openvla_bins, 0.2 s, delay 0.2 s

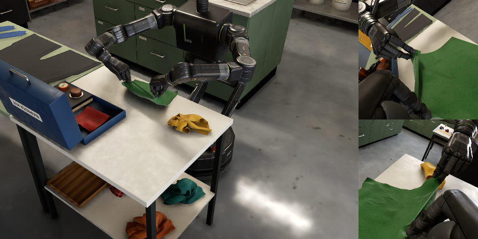R -255 -198 1778, 27 67 69, 80 24 -55, 0, tips 14 40 125, 24 50 126, 4 49 126, -10 43 56, -22 41 51. L -95 -117 1673, -17 71 68, 79 51 -34, 0, tips 12 -44 124, 24 -46 124, 5 -51 127, -10 -43 56, -22 -41 51. Base. Camera 1044, 3 -79 -61

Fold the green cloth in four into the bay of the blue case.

120 138 122 123 126 129 0 128 128 128 128 128 128 128 128 128 128 128 128 128 128 128 119 139 122 128 128 128 0 128 128 128 128 128 128 128 128 128 128 128 128 128 128 128 128 128 128
